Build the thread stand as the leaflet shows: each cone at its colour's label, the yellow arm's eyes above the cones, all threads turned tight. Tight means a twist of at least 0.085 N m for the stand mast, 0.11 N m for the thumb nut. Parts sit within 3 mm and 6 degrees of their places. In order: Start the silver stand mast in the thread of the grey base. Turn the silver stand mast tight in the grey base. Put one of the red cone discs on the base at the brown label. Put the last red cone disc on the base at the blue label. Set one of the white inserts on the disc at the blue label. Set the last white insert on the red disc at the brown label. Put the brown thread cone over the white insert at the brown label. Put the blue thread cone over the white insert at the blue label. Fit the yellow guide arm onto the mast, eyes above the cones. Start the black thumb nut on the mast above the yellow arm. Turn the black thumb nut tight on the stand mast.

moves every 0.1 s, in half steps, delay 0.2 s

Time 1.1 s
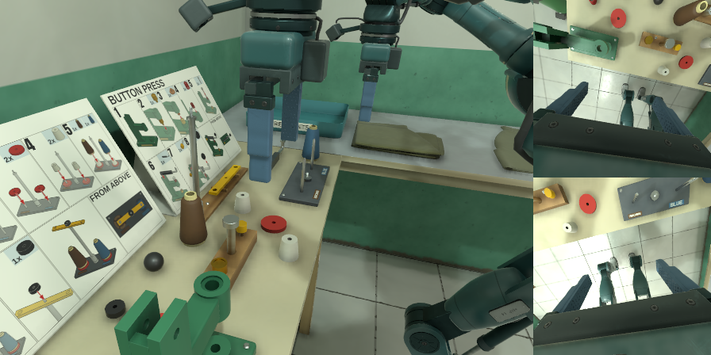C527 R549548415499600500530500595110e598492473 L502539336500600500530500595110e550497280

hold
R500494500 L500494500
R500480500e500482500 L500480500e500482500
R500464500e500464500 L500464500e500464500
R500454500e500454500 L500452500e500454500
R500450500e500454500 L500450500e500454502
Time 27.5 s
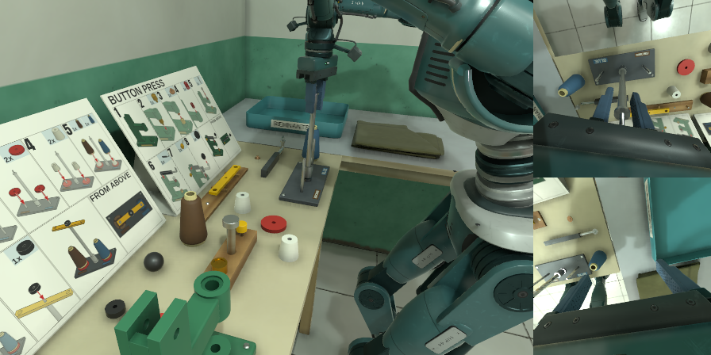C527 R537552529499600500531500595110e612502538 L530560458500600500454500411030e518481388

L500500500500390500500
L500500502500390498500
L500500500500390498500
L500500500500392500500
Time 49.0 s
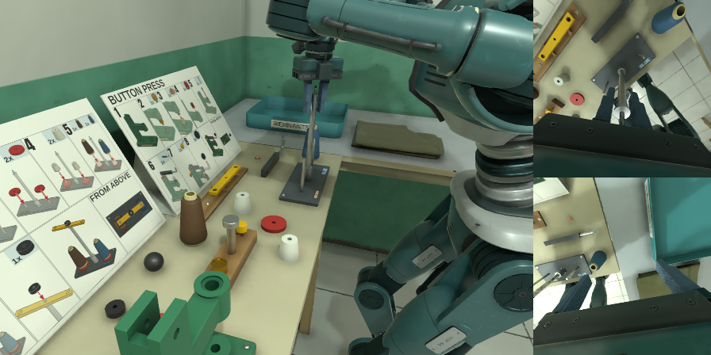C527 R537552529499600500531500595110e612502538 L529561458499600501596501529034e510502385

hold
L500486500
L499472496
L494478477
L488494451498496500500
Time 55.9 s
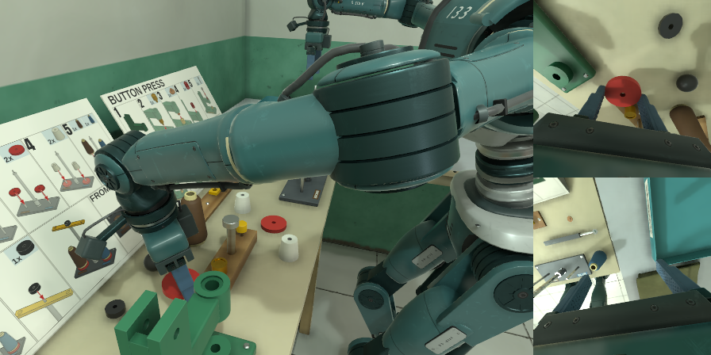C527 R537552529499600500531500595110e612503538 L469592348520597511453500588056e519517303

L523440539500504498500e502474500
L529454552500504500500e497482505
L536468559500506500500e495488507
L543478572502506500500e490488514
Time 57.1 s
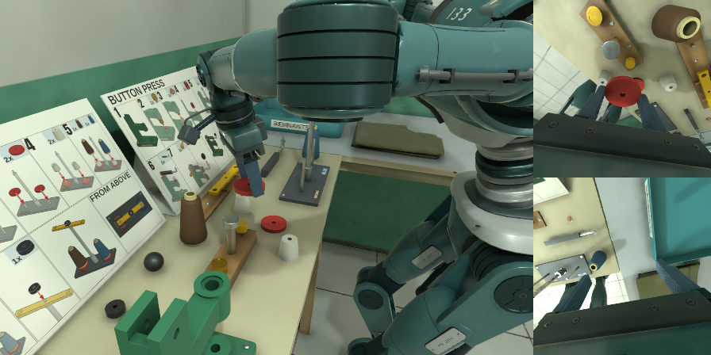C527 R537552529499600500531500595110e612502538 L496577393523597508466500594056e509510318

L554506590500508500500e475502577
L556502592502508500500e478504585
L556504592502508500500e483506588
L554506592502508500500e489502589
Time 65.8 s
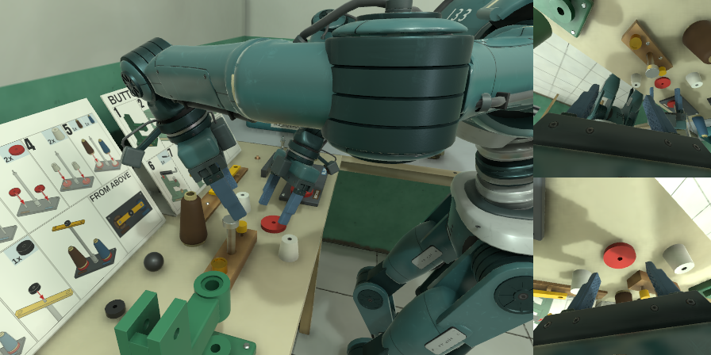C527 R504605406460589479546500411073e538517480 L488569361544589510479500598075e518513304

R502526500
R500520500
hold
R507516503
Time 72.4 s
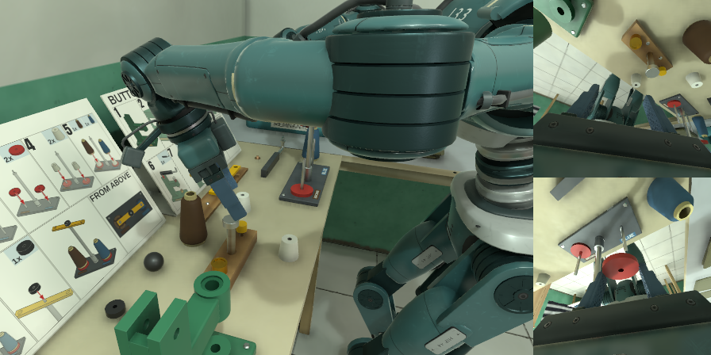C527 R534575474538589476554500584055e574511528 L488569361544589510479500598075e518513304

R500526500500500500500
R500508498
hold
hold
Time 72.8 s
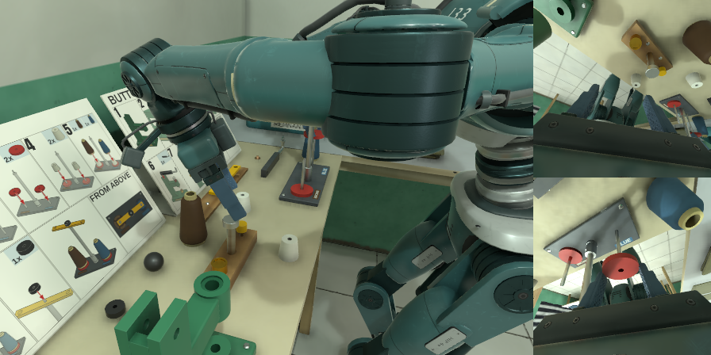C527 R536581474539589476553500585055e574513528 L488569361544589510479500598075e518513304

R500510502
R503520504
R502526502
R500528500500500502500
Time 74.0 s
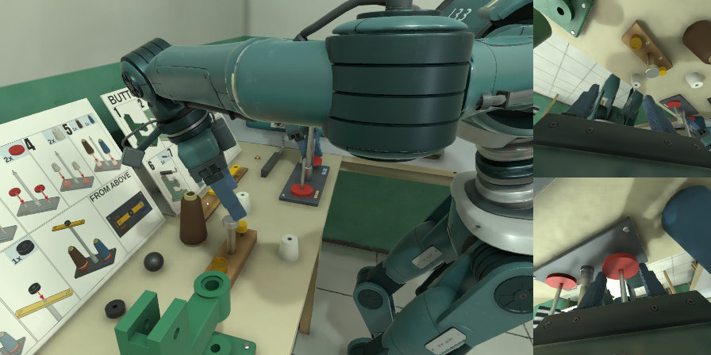C527 R536604475538589476553500585055e571523526 L488569361544589510479500598075e518513304

R500514500
hold
hold
R498500502500500500520
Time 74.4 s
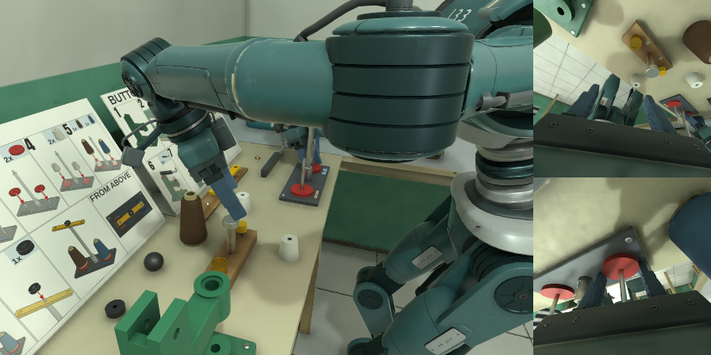C527 R536607475538589476553500585055e571525525 L488569361544589510479500598075e518513304

hold
hold
hold
hold
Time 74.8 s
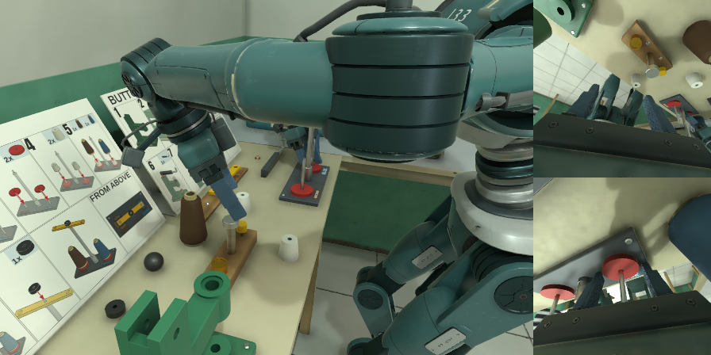C527 R536607475538589476553500585074e571525525 L488569361544589510479500598075e518513304

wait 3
R500484500
R498470500
R486470502
R469480507500502500500
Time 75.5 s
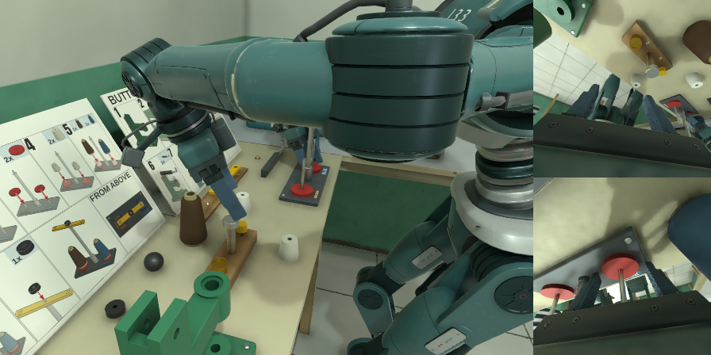C527 R536605475538589476553500585075e571524526 L488569361544589510479500598075e518513304

R442488516500510500500
R421492524500518500495
R419494522500522500500
R425496515500522500500
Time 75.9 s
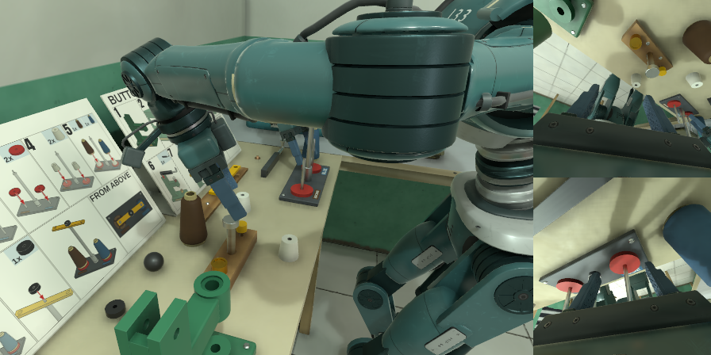C527 R527601477537589474557500582075e567523523 L488569361544589510479500598075e518513304

R434498505500520500495
R442498494500518500500e466502469
R446496481502516502495
R450496468502516502500
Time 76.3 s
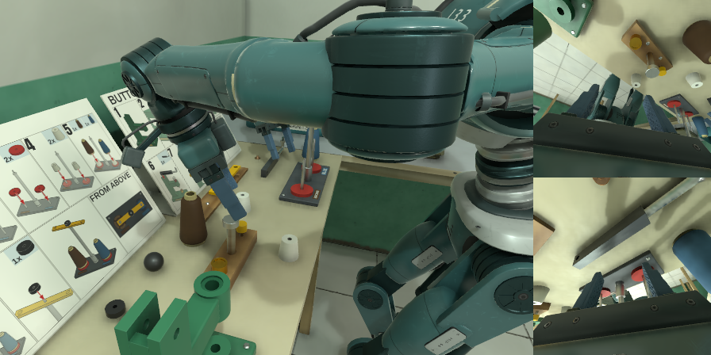C527 R511600480533589468570500572065e560525516 L488569361544589510479500598075e518513304

R453496453500518500500
R458496442500522500500
R464494429500524502500
R468494418500524502500
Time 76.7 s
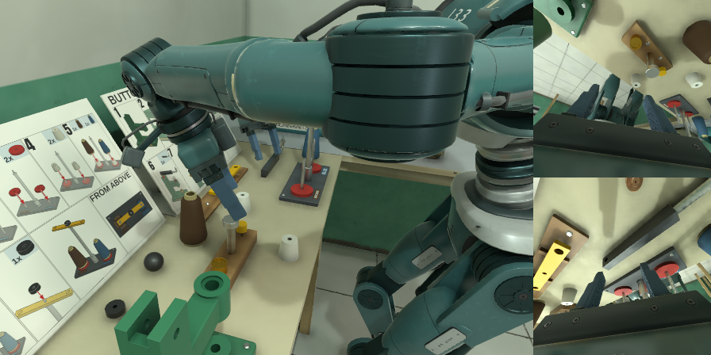C527 R501599472529589465578499562060e553526509 L488569361544589510479500598075e518513304

R470494408500526502497
R473494401500530500500
R475492399500530500500e475492462
R473492399500530500500e474490456
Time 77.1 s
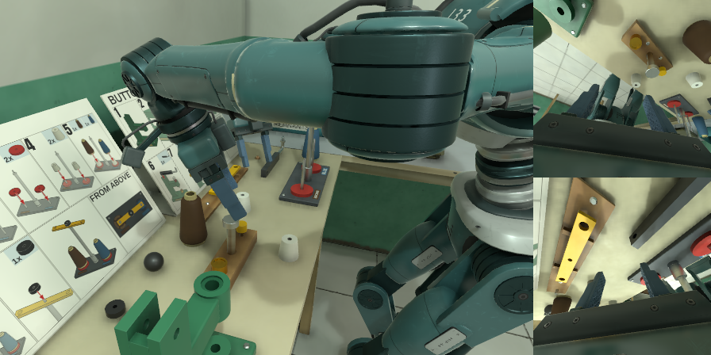C527 R494598453521589460589500546057e548526502 L488569361544589510479500598075e518513304

R474492405498526502500
R477496413498522502500
R484496432500514500500
R490496455
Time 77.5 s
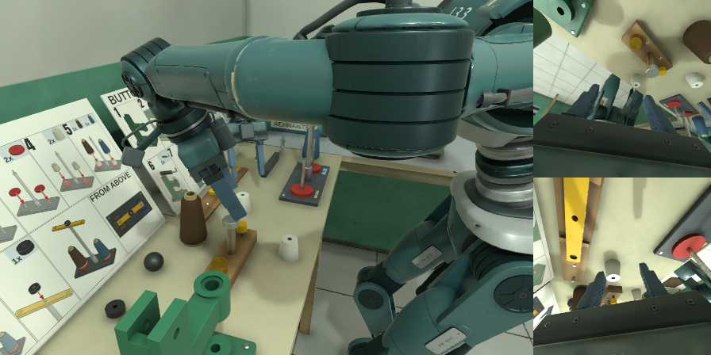C527 R488596432512589456596500526057e543525492 L488569361544589510479500598075e518512304

R495498481
hold
hold
hold
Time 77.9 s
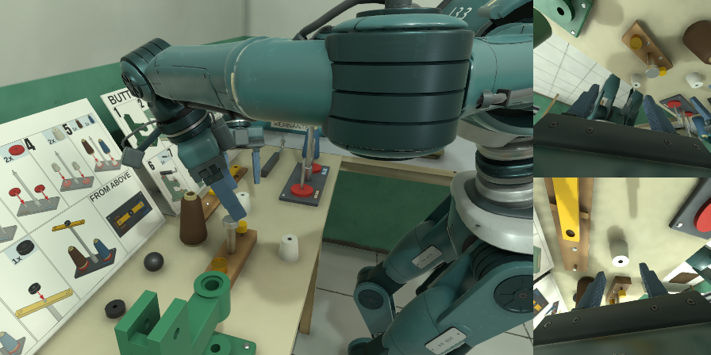C527 R487596423510589456598500522057e541525487 L488569361544589510479500598075e518512304

R500500500
R500508500500500500495
R500522498
R500534498498500500495
R500540500
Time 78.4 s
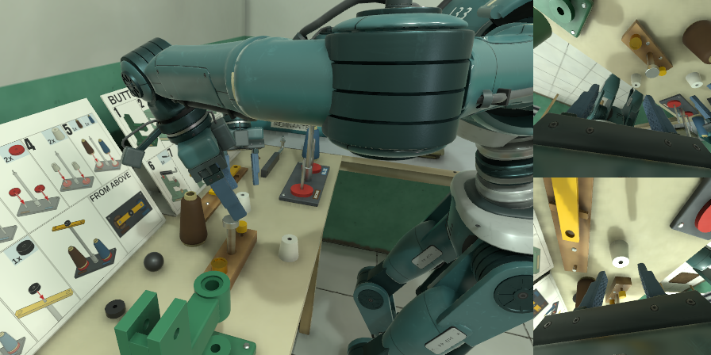C527 R487598423510589456598500522052e541527487 L488569361544589510479500598075e518512304

R502538500500500500497
R502530500
R500520500
hold
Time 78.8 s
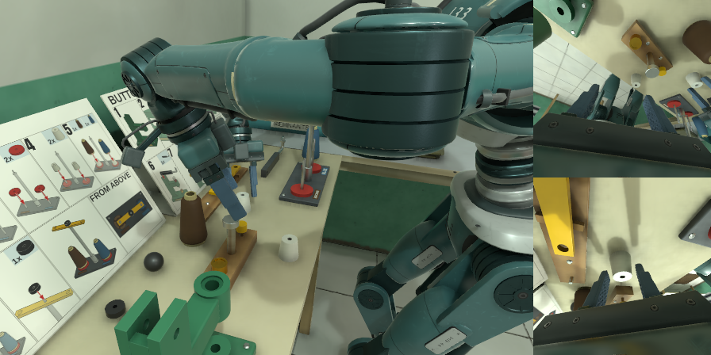C527 R487606423510589456597500522044e541532485 L488569361544589510479500598075e518512304

hold
R500500498500500500495
hold
R500500500500500500495
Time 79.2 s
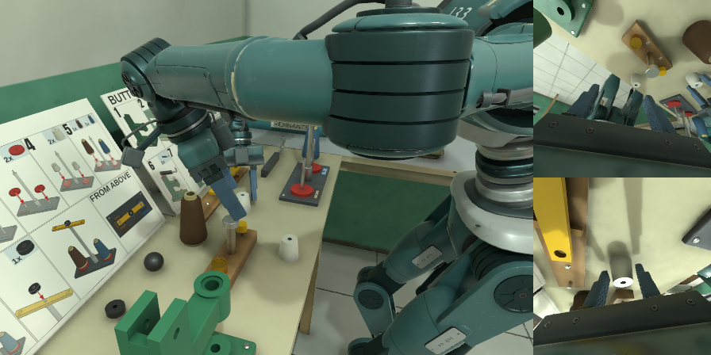C527 R487607423510589456598500522039e541532485 L488569361544589510479500598075e518512304

hold
R500500500500500500495
hold
hold
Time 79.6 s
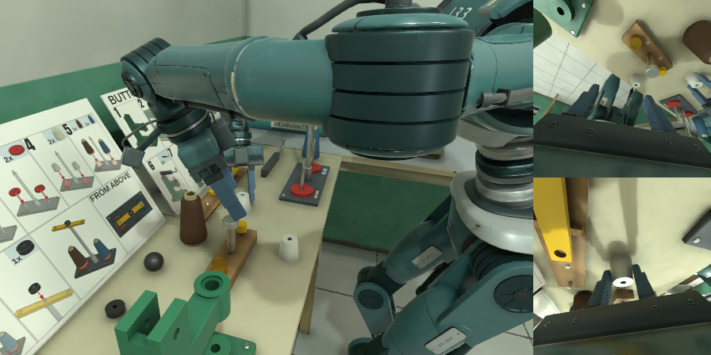C527 R487607423510589456598500522034e541532485 L488569361544589510479500598075e518512304

hold
R501484504
R502470510
R507462531500496500500
R514460556500490500500
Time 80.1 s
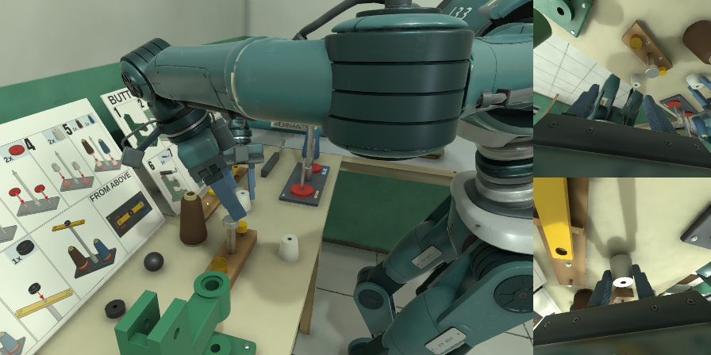C527 R487604424510589456598500522034e541530486 L488569361544589510479500598075e518512304

R518460580500480500500
R524462591500470500500
R528468591500468498500e522476545
R529470584500468498500
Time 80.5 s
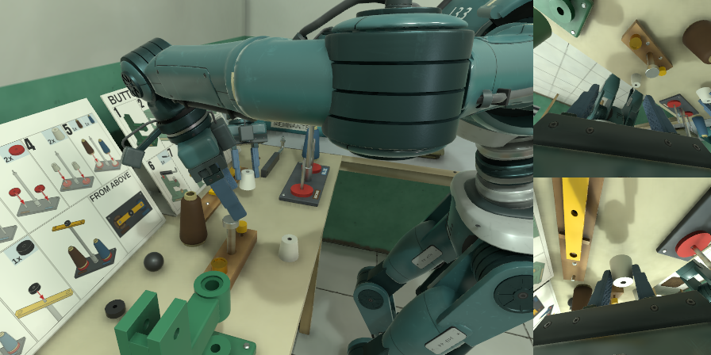C527 R491595440515589458593501536034e545525497 L488569361544589510479500598075e518512304

R533472575500472498500
R538474567500474500500
R547474559500474500500
R554474554500474500500
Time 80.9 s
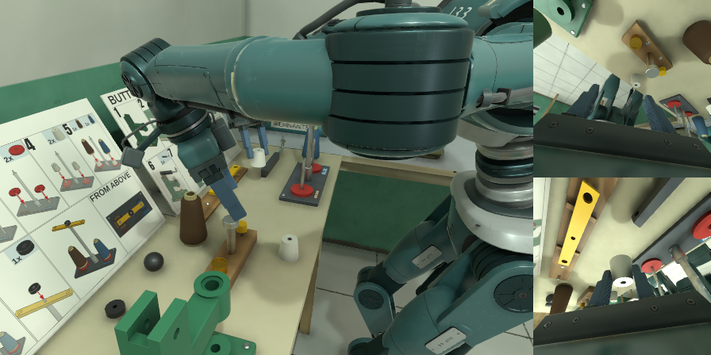C527 R498589457524589462584501555034e551521507 L488569361544589510479500598075e518512304

R563472548500474500500
R574472542502472498500
R586470538502470498500
R593470535500468498500e555472547 Le502500500
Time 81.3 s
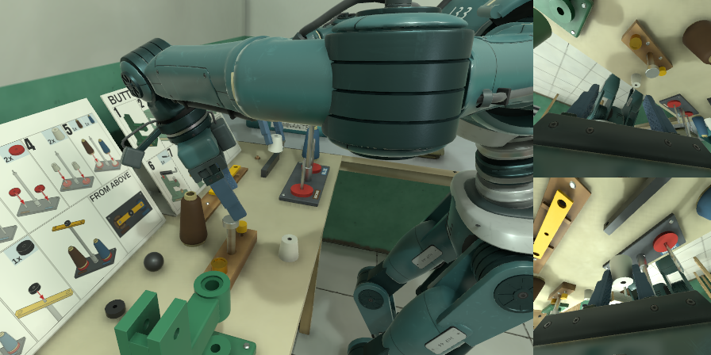C527 R511583467531589468571501570034e559517517 L488569361544589510479500598075e518512304

R591472531500472498500
R579478525500478498500
R556490517
R532500511500496500500
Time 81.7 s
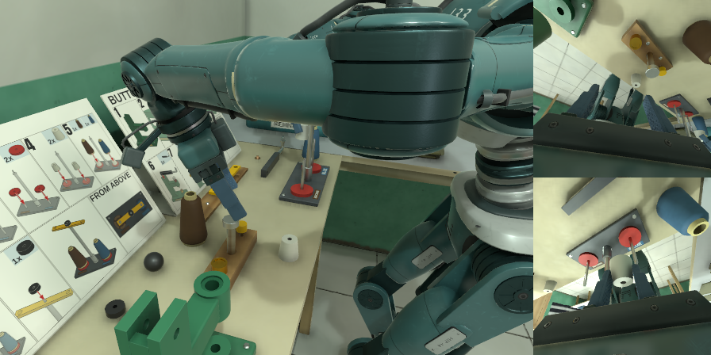C527 R530577474537589475555500584034e572512527 L488569361544589510479500598075e518512304

R515502504
R504502501
hold
hold
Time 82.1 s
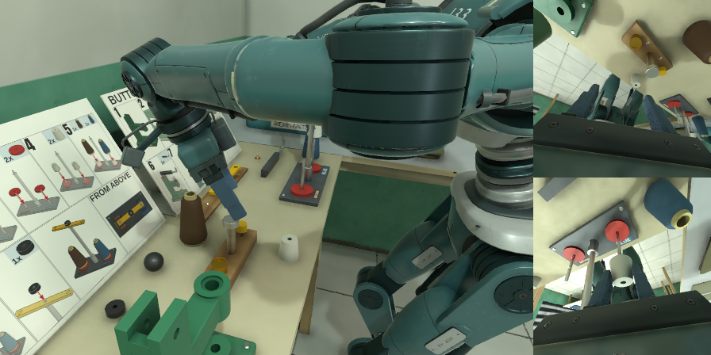C527 R534577476538589476553500585034e575512529 L488569361544589510479500598075e518512304

R500510498
R500518498
R500524500
R500526500
R500534500
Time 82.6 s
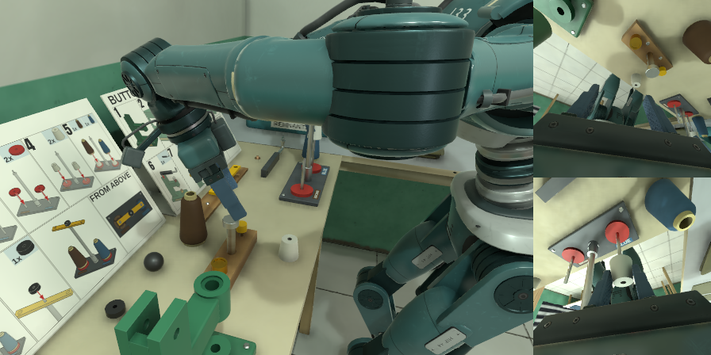C527 R534580476538589476554500584034e575514529 L488569361544589510479500598075e518512304

R500544500
R500552500
R500556500e491518493
R500554500
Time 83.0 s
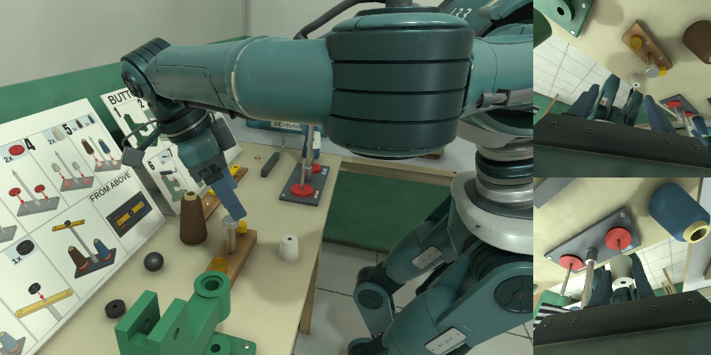C527 R534588476538589476553500585034e573518528 L488569361544589510479500598075e518512304

R498546500
R500536500
R500524500
R500512500
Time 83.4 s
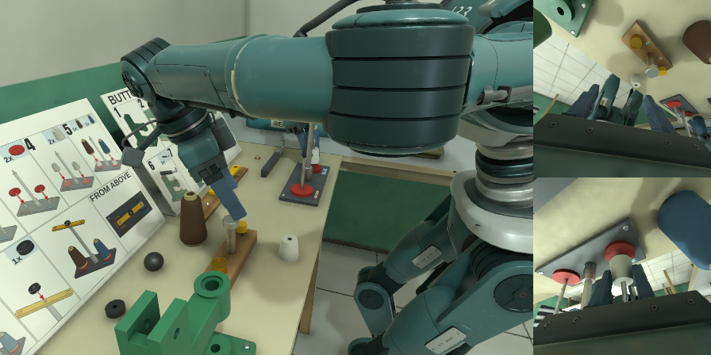C527 R534599476538589476554500584034e572522526 L488569361544589510479500598075e518512304

R500504500500500500505
hold
hold
hold
hold
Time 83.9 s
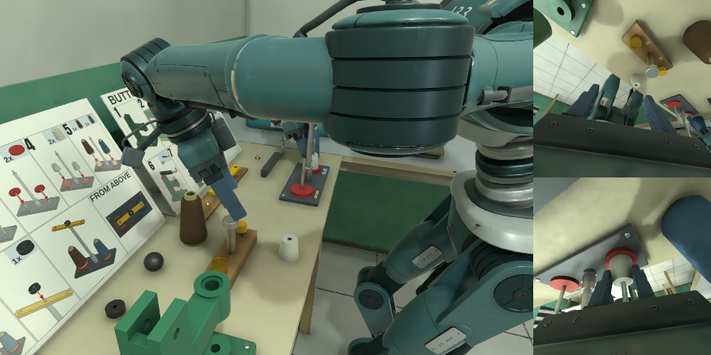C527 R534602476538589476554500584034e571523526 L488569361544589510479500598075e518512304

R500500500500500500518
hold
hold
hold
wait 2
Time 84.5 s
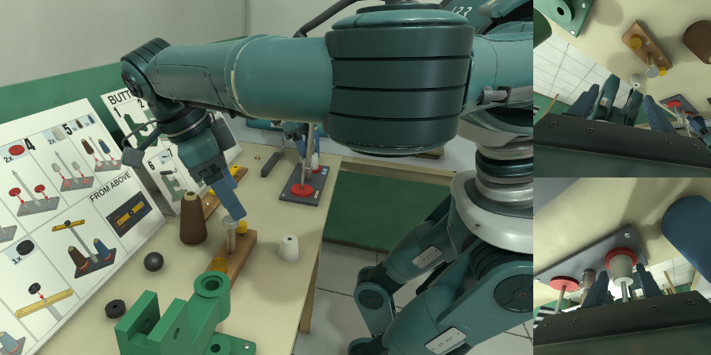C527 R534602476538589476554500584052e571523526 L488569361544589510479500598075e518512304

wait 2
R500482500 L510510509500504500495
R500462500 L519520517500512500500
R500446500 L528530524500526500495
R500444502 L533534527500540500495
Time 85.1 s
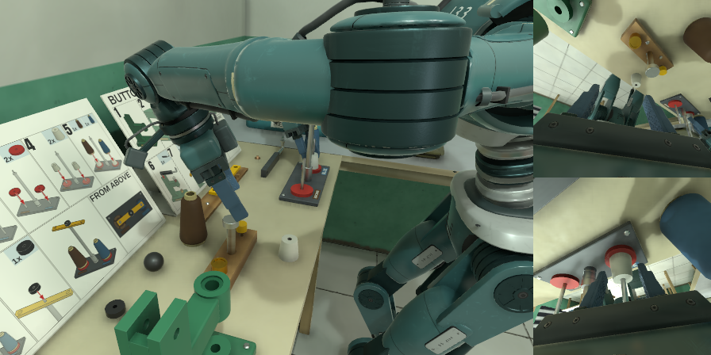C527 R534598475538589476553500584052e572521527 L490571363544589508483500598070e517513304

R501448508 L540540530500550500500
R500456512500500498518 L540542530500554500495
R501462518 L538542530500554500500
R502466526 L538540530500554500500
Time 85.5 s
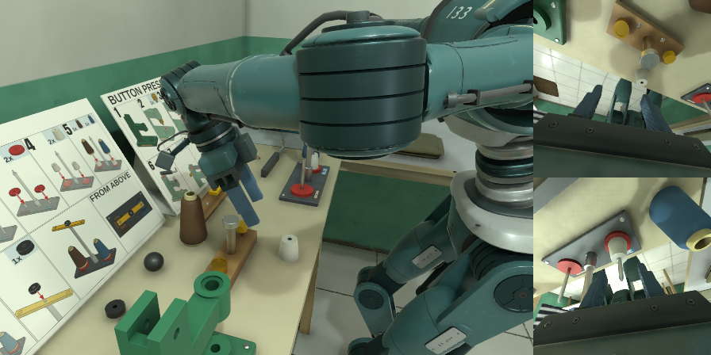C527 R534586477538589476554500584058e575516528 L498579369544589492517500598060e513516311

R504472536e522482510 L538540530500554500500
R505476542e524484512 L538540532502552500500
R506482548e529488513 L536540530502550500500
R507488554 L531536529500546500497
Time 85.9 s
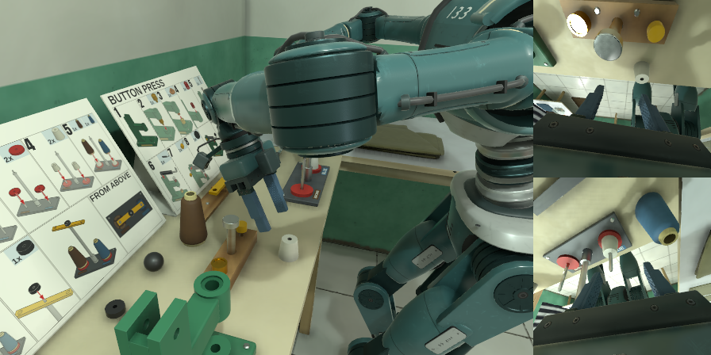C527 R535580484538589476554500584070e579513531 L506588376538589475555500584060e508520320

R506492560 L524530524500530500500
R506498562 L519522517500514500500
R507500554 L510512510500506500500
R505502542 L505504503
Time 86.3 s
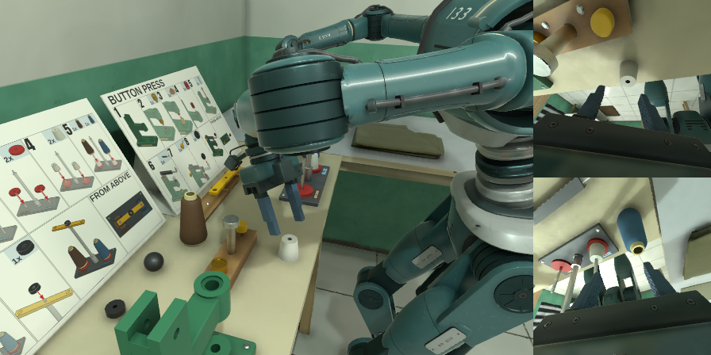C527 R537578497538589475554500584070e585512533 L511595381531589467573500568057e505523328

R502502524
hold
hold
hold
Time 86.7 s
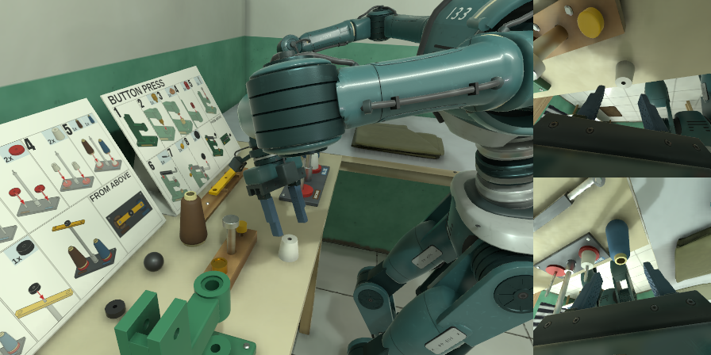C527 R537578502538589476554500584070e587513534 L512595381530589466574500567057e505524329

L498514500500500500495
R500500500 L498530500
L498538502500500500495
L498540502e498514513
L500534500500498500496
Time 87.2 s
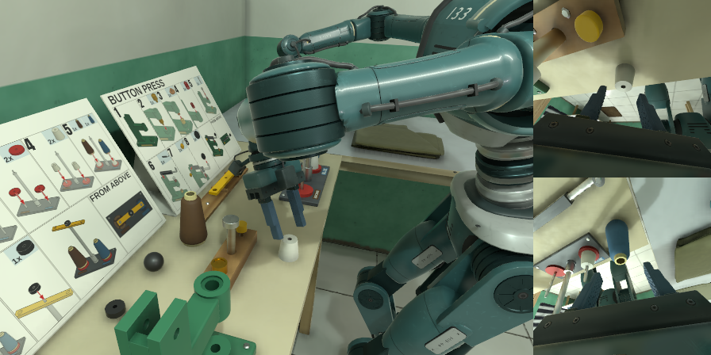C527 R537578502538589476554500584070e587513534 L511599381530589466574500567048e505526330

L500524500
L500512500
L500504500
hold
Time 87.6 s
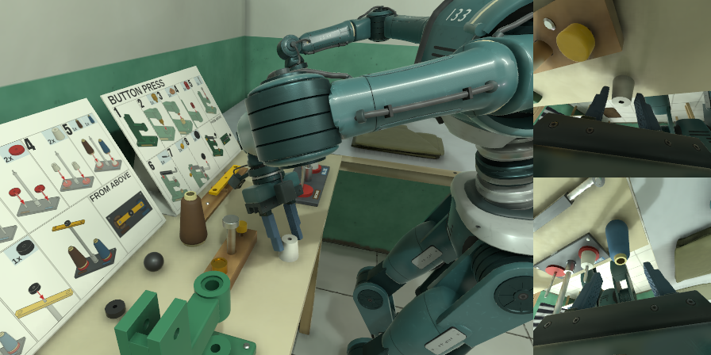C527 R537578502538589476554500584070e587513534 L511606382531589467573500568044e505528331

L500500500500502500495
hold
L500500500500500500495
hold
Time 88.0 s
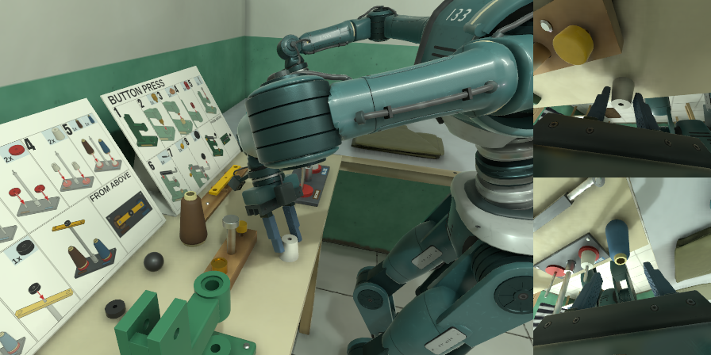C527 R537578502538589476554500584070e587513534 L511606382530589466574500568039e505528331

L500500500500500500495
hold
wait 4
L500482500
L500466500
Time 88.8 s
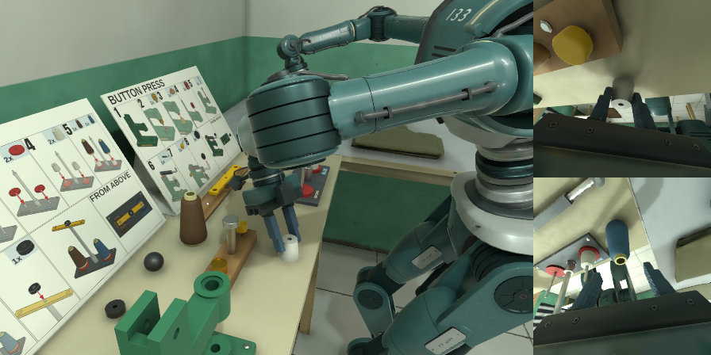C527 R537578502538589476554500584070e587513534 L511606382530589466574500568034e505528331

L501456504
L502454512500498500500
L504454526500494500500
L509458541500488500500
